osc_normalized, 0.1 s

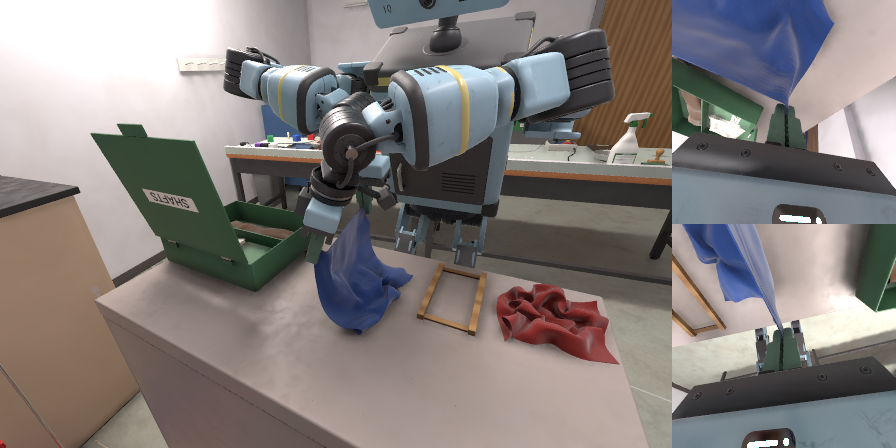R 355 -92 147, -22 0 -97, -1 -100 0, 2. L 575 -92 146, 0 -34 -94, 94 32 -12, 2. Base. Camera 943 169 420, -78 -45 -44, -48 88 -5

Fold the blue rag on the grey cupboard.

[-0.004, -0.029, -0.034, 0.000, 0.000, 0.000, 0.99, -0.001, -0.024, -0.031, 0.000, 0.000, 0.000, 0.96, 0.000, 0.000, 0.000]
